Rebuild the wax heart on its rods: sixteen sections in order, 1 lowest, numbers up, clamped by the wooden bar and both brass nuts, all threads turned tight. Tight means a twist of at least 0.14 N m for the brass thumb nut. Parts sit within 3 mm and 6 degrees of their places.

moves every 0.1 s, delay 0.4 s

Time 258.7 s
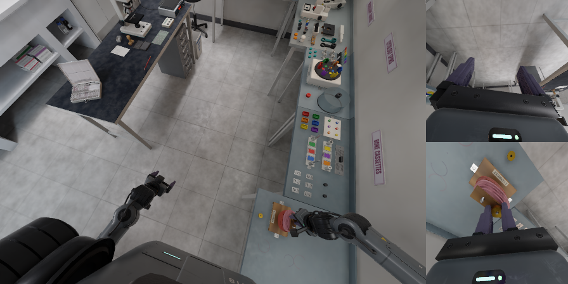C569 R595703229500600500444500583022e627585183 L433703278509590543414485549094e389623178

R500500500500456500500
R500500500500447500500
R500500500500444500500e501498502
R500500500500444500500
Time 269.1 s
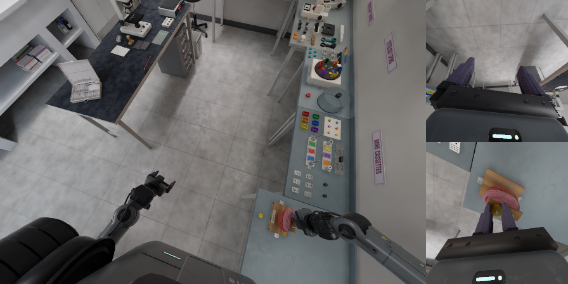C569 R595703230500600500522500402022e628582185 L433702278509590543414485549094e389623178

R500500500500537500500e500499502
R500500500500525500500
R500500500500519500500
R500500500500518500500
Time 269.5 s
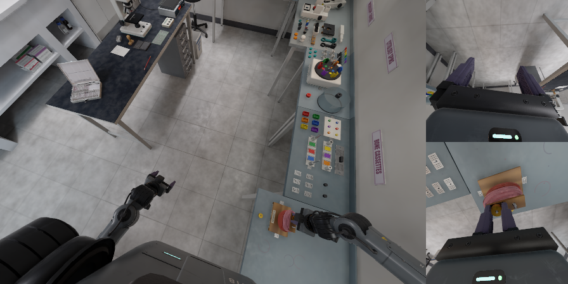C569 R595703230500600500459500409022e628583184 L433702278509590543414485549094e389623178

R500500500500518500500
R500500499500520500500
R500500499500531501500
R500500499500542501500
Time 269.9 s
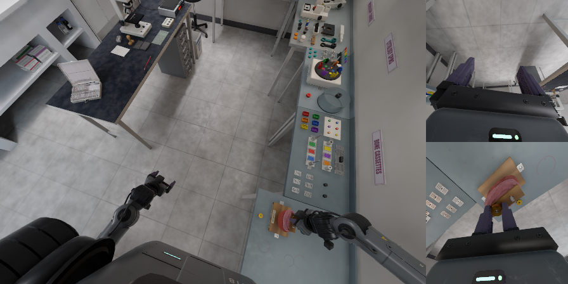C569 R595703230500600500423500436024e628583184 L433702278509590543414485549094e389623178

R500500499500547500500
R499500500500549500500
R499500501499551500500
R499500500499548501500
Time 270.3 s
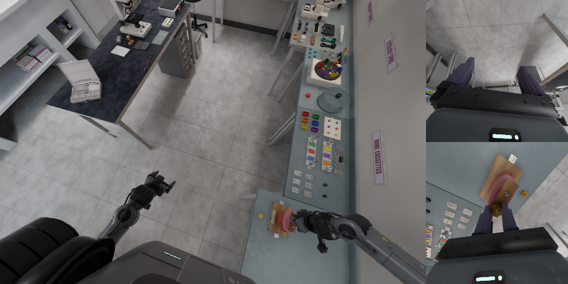C569 R595703230500600500404500471023e628583183 L433702278509590543414485549094e389623178

R499500500500536501500e500499501
R499500500500524500500
R499500501500518500500
R499500501500517500500
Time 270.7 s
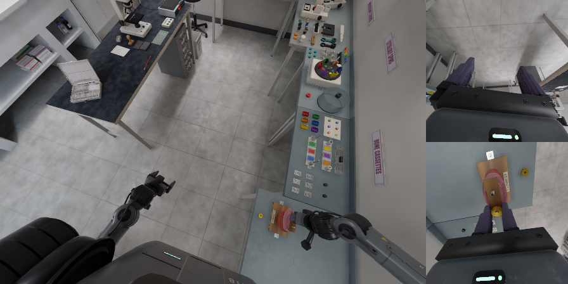C569 R595703230500600500409500542024e628584183 L433702278509590543414485549094e389623178

R499500500500518500500
R499500501500517501500
R499500501501511501500
hold
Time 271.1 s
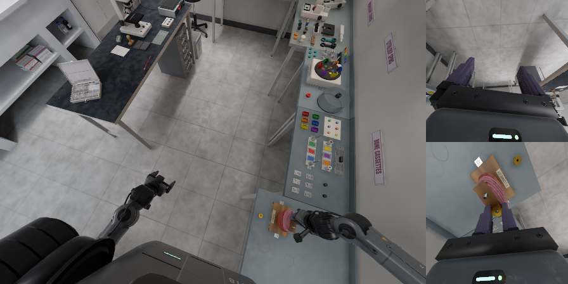C569 R595703230500600500429500571024e628584183 L433702278509590543414485549094e389623178

R499500500500501500500
hold
hold
R499500501500500500510
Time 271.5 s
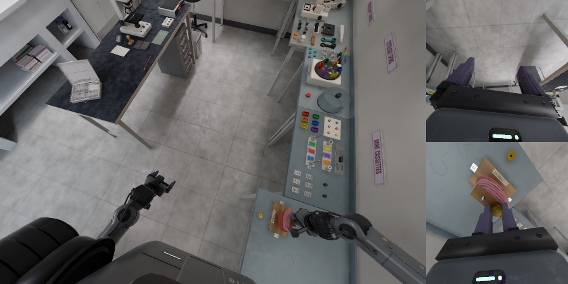C569 R595703230500600500444500583024e628584183 L433702278509590543414485549094e389623178

R499500501500500500506
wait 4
R501500499500497500500
R501500499500478500500
R500500499500459500500
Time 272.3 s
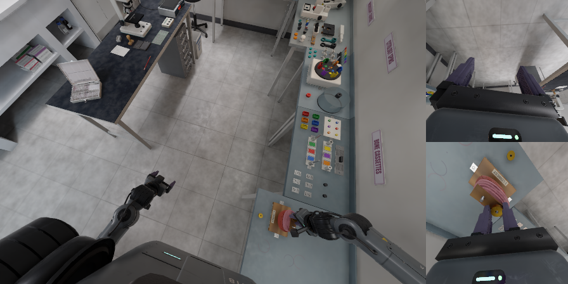C569 R595703230500600500444500583030e628584183 L433702278509590543414485549094e389623178

R500500500500450500500
R500500500500449500500
R500500500500449500500e501497504
R500500500501448500500
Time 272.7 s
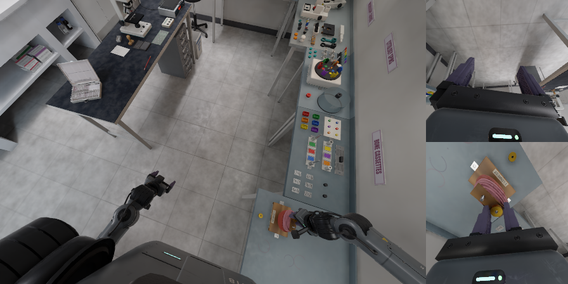C569 R595703230500600500433500574030e628584182 L433702278509590543414485549094e389623178

R500500501501448500500
R500500499500452500500
R500500500500470500500
hold
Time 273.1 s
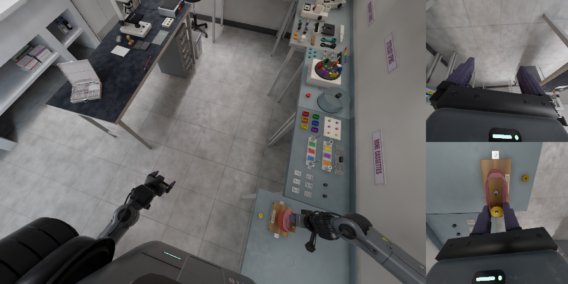C569 R595703229499600500400500507030e628584183 L433702278509590543414485549094e389623178

hold
R500500500500500500470
hold
hold
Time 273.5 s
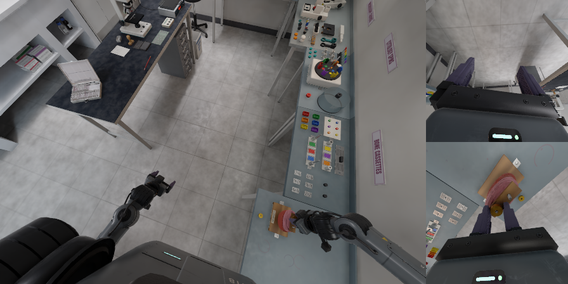C569 R595703230499600500417499445030e628583183 L433702278509590543414485549094e389623178

hold
hold
hold
R500500500500520500500
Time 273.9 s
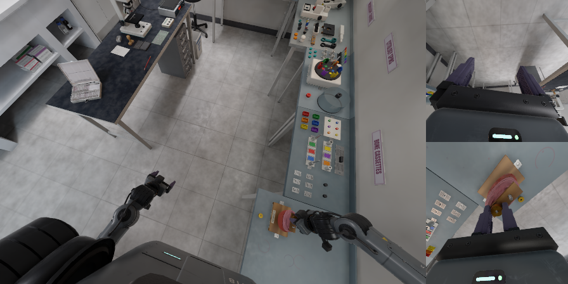C569 R595703230499600500417500444024e628583183 L433702278509590543414485549094e389623178

R500500500500536500500
R500500500500526500500
R499500500500509500500
hold
hold
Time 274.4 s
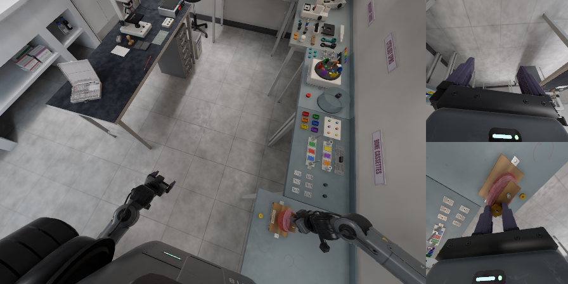C569 R595703230499600500408500461024e628583183 L433702278509590543414485549094e389623178

R499500500500512500500
R499500500500522500500
R500500499499517500500
hold
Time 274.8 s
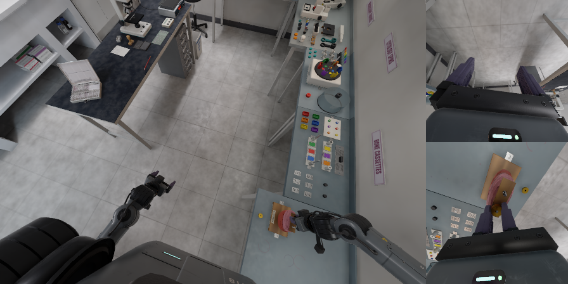C569 R595703230500600501403500476022e628584183 L433702278509590543414485549094e389623178

R499500499
hold
R499500499500502501510
R499500499500501501506
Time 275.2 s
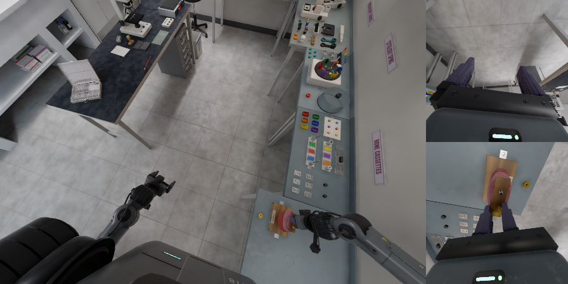C569 R595703230500600500400500495023e628584183 L433702278509590543414485549094e389623178

R499500499500501500500
hold
hold
hold
hold
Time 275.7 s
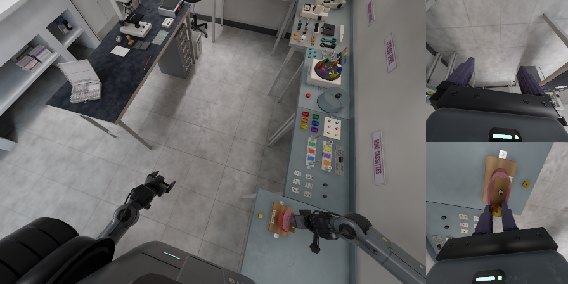C569 R595703230500600500400500496023e628584183 L433702278509590543414485549094e389623178

hold
R500488500
R500476500500497500500
R498469500500485500500
R494468500500472500500
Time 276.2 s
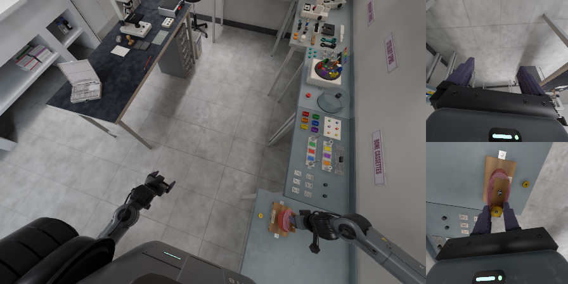C569 R595703230500600500400500496029e628584183 L433702278509590543414485549094e389623178

R490475500500463500500
R489486500500457500513
R489492500500455500500e501498504
R489494500500455500500e501498507
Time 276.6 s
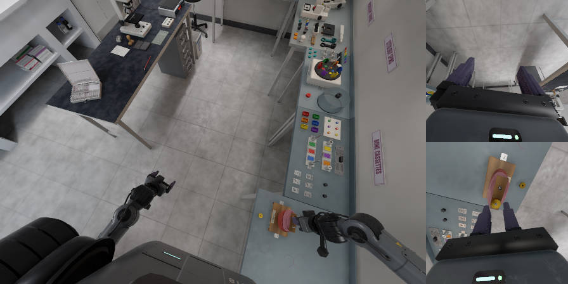C569 R594692230500600500402500481029e628580180 L433702278509590543414485549094e389623178

R489497500500455500500
R488501500500454500500
R488504500500454500500
R489507500500455500500
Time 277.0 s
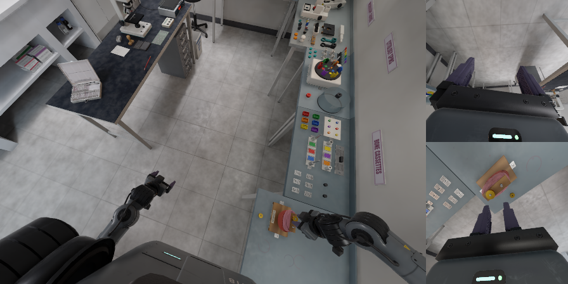C569 R590686230500600500433500425029e628578179 L433702278509590543414485549094e389623178

R489511500500455500500
R489514500501455500500
R489516500501454500500
R489518499500454500500e498510515
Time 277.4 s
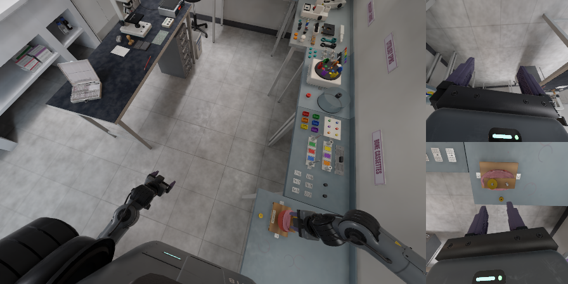C569 R585686230499600500488500401042e629579182 L433702278509590543414485549094e389623178

R489521500500455500500e498511516
R490524500501455500500e497511516
R489526499501454500500e496513516
R489527500500454500500
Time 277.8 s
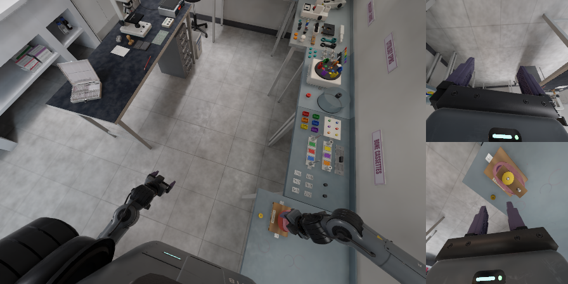C569 R580693230499600500562500421042e628583187 L433702278509590543414485549094e389623178

R490530500500455500500
R490533499501455500500
R490535499501454500500
R490536499500455500500
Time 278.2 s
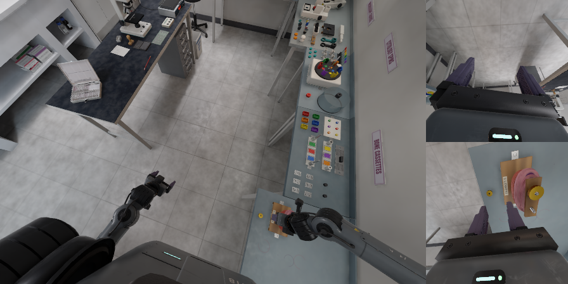C569 R575702229500600500596500471042e627589194 L433702278509590543414485549094e389623178

R490534500500458500500e488517524
R491529499501463500500e488514522
R495522500501472500500
R497515499500481500500
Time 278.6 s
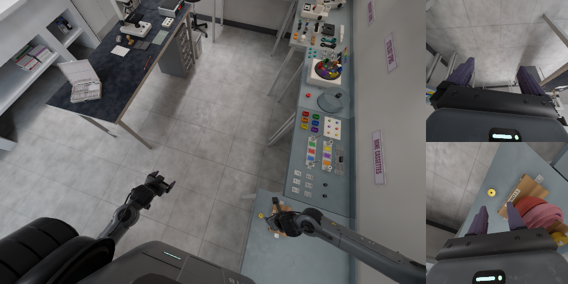C569 R571717229500600500592500539042e623597202 L433702278509590543414485549094e389623178

R498507500500490500500
hold
hold
hold
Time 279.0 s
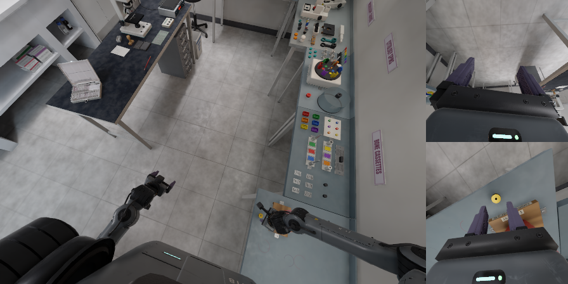C569 R567731229500600500556500583042e618604212 L433702278509590543414485549094e389623178

R500509500
R501519499e493513498
R500524499e491518494
R500525499500501500460
R500521500500501500460
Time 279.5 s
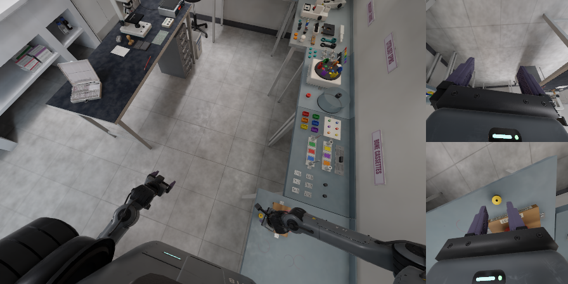C569 R567732229500600500551500586042e617605213 L433702278509590543414485549094e389623178

R500514501500500500460
R501507500
R500502500500500500466
hold
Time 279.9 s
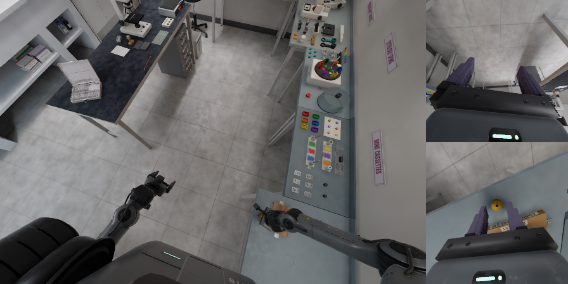C569 R567740229500600500551500586042e613612212 L433702278509590543414485549094e389623178

hold
hold
hold
hold
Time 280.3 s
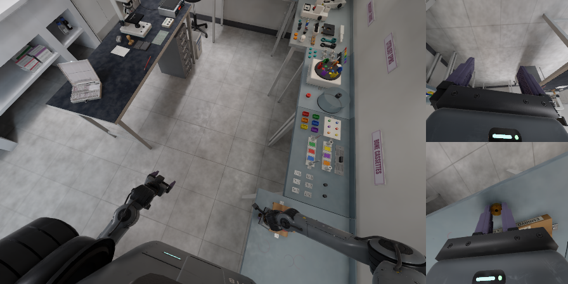C569 R567746229500600500552500586022e611614213 L433702278509590543414485549094e389623178

hold
R500490500
R501478500
R504465499
R505455498
R508449497
R511447496
R513446495
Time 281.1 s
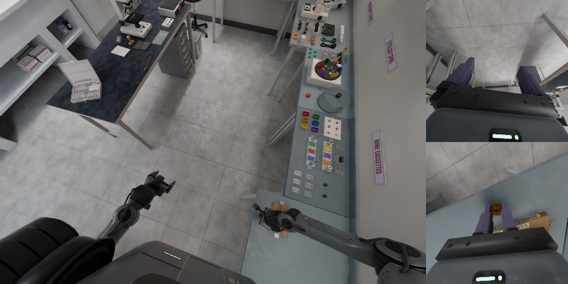C569 R567741229500600500551500586022e613611212 L433702278509590543414485549094e390623178

R515446495
R521450493
R528458490
R535477488
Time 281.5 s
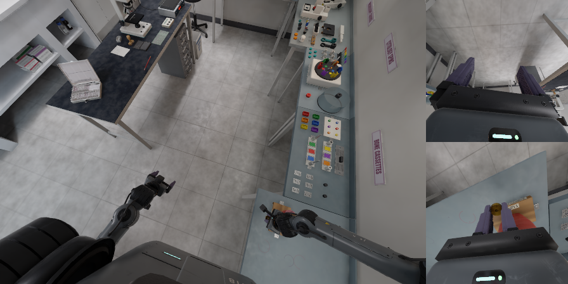C569 R571719228500600500552500586022e622597204 L433702278509590543414485549094e389623178

R537495487
R530505489500499500500
R520507493
R509504497
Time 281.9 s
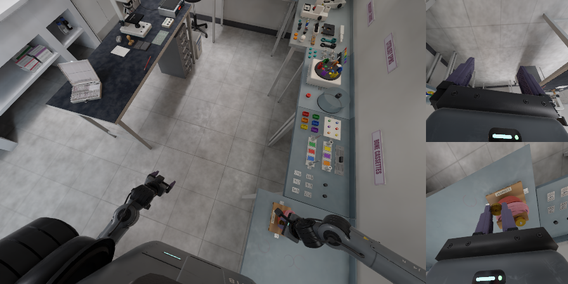C569 R580698225500600500552500586022e628582188 L433702278509590543414485549094e389623178

R503501499
hold
hold
R500501501
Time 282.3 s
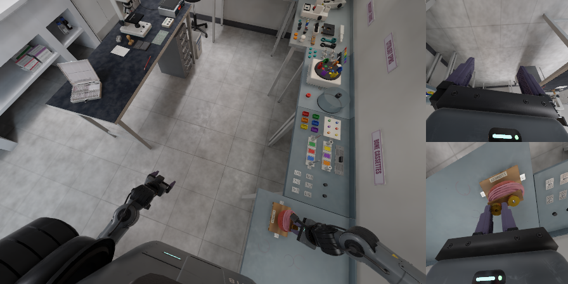C569 R592698220500600500551500586022e628577177 L433702278509590543414485549094e389623178

R500502501
R500503500
R500503500
R500504500
R500504500
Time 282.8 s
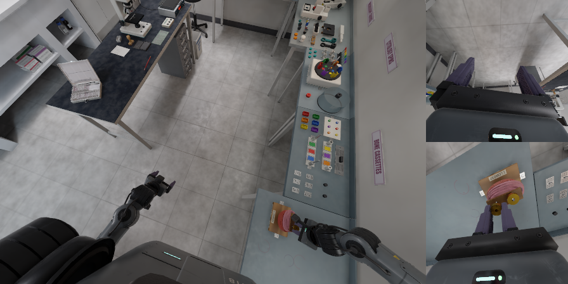C569 R593698220500600500551500586022e628577177 L433702278509590543414485549094e389623178

R500500500
hold
hold
hold
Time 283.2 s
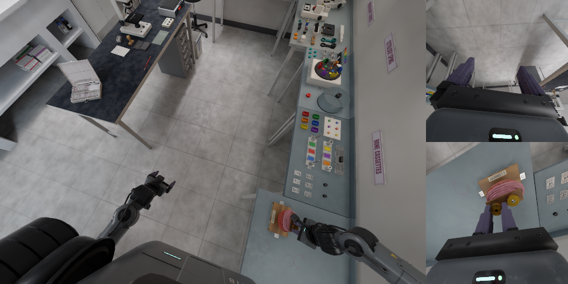C569 R593700220500600500551500586022e628578178 L433702278509590543414485549094e389623178

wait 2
R501498499
R501496499
R500496500
hold
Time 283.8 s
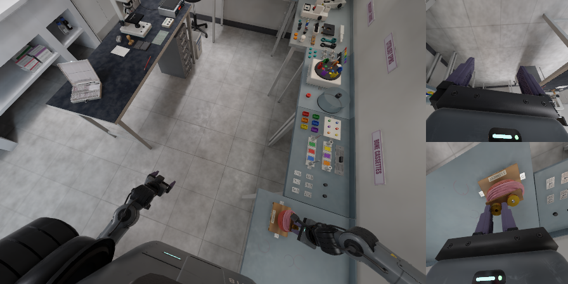C569 R593700220500600500551500586022e628578178 L433702278509590543414485549094e389623178

hold
hold
R500501501
R500502501
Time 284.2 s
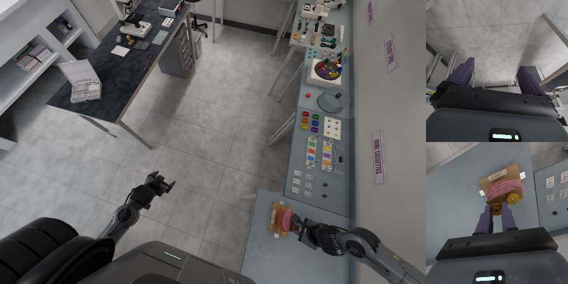C569 R593698220500600500551500586022e628577177 L433702278509590543414485549094e389623178

R500503500
R500504500
R500504500
R500500500
hold
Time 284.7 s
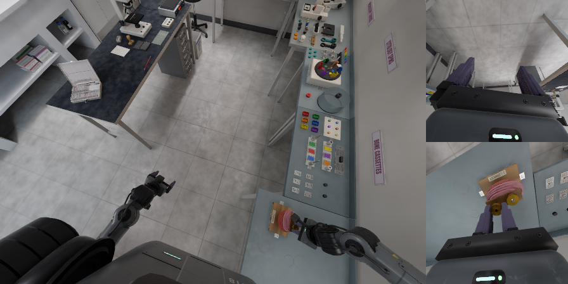C569 R593699220500600500551500586022e628577177 L433702278509590543414485549094e389623178

hold
hold
hold
hold
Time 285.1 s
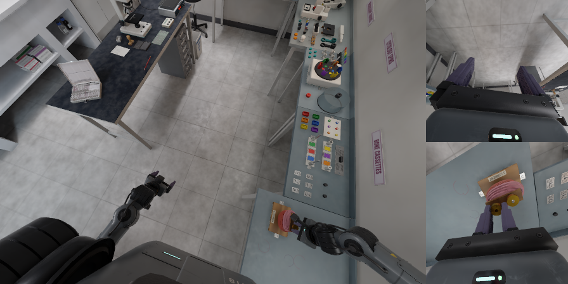C569 R593700220500600500551500586022e628578178 L433703278509590543414485549094e389623178

hold
R500498499
R500496499
R500496500
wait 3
R500501500
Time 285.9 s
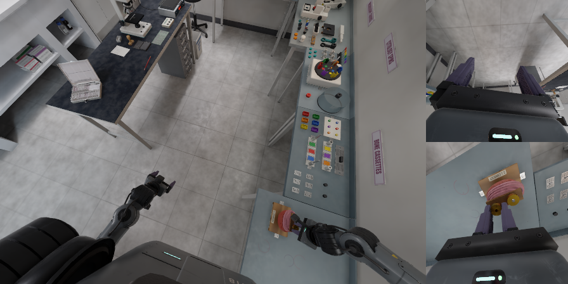C569 R593699220500600500551500586022e628577177 L433702278509590543414485549094e389623178

R500502501
R499503500
R499504500
R500504500
R501504500
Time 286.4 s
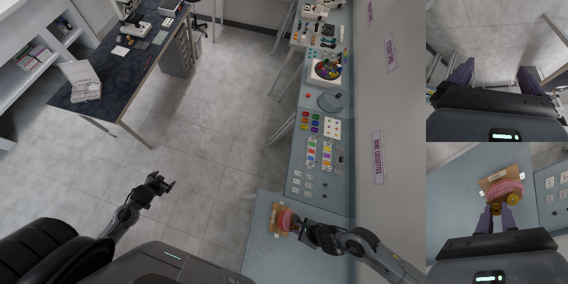C569 R593699220500600500551500586022e628577177 L433702278509590543414485549094e389623178

R500500500
hold
hold
hold
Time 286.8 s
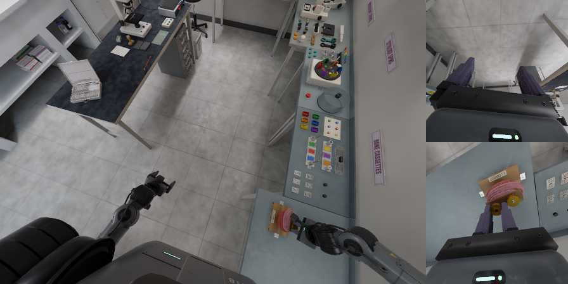C569 R593700220500600500551500586022e628578178 L433703278509590543414485549094e389623178

hold
hold
R501498500
R501496500
R500496500
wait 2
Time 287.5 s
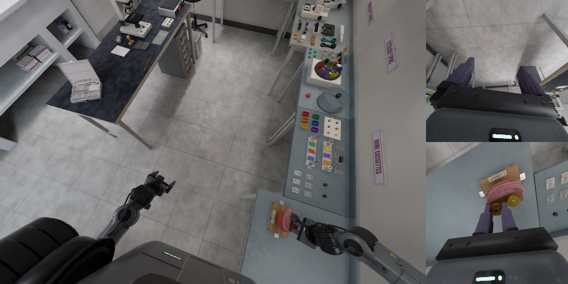C569 R593700220500600500551500586022e628578178 L433702278509590543414485549094e389623178

R500500500
hold
R501501499
R501502499
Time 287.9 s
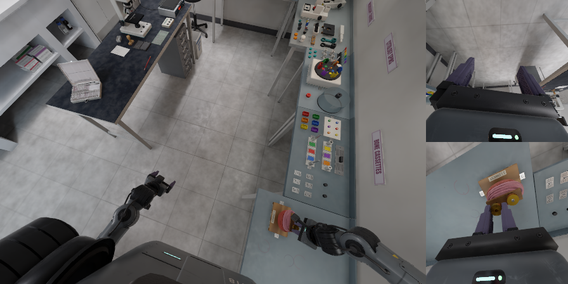C569 R593698220500600500551500586022e628577177 L433702278509590543414485549094e389623178

R501504499
R500504500
R500504500
R500504500
R500504500
R500504500
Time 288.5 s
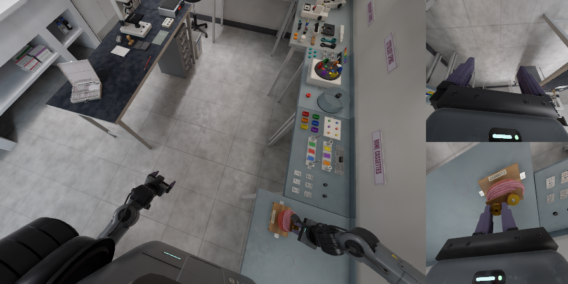C569 R593700220500600500551500586022e628578177 L433702278509590543414485549094e389623178

R500504500
R500504500
hold
R500500500
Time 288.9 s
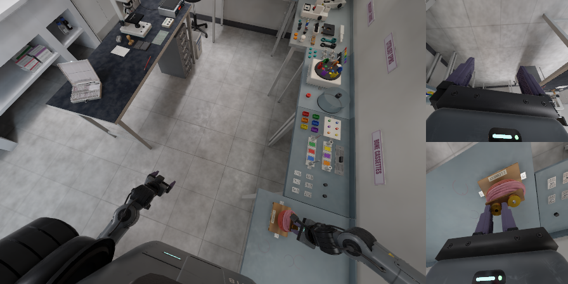C569 R593701220500600500551500586022e628579178 L433702278509590543414485549094e389623178

hold
hold
hold
hold
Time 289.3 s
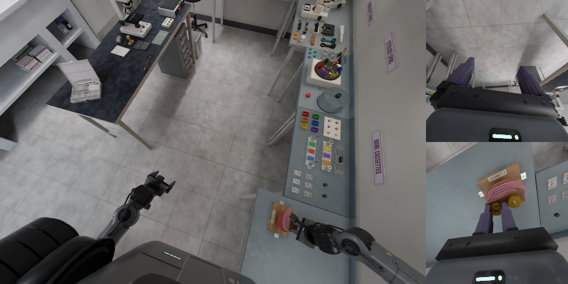C569 R593702220500600500551500586022e628579179 L433703278509590543414485549094e389623178

hold
R499500499499524500500
R499500499499547500500
R498500499500554500500
R498500499499555500500
R498500500499555500500
R498500500500555500500
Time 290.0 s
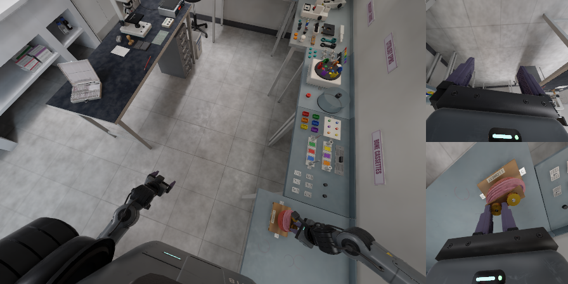C569 R593702220500600500570500571022e628579179 L433702278509590543414485549094e389623178

R498500501500555500500
R498500501500555500500
R498500501500555500500e500500504
R498500502499555500500
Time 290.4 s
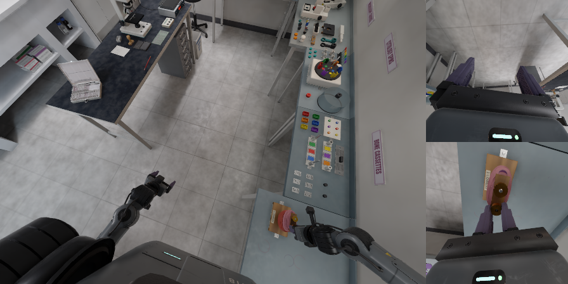C569 R592702219500600500600500496022e628580178 L433702278509590543414485549094e389623178

R499500502500555500500
R499500502500555499500
R500500502499555500500
R500500502500551500510
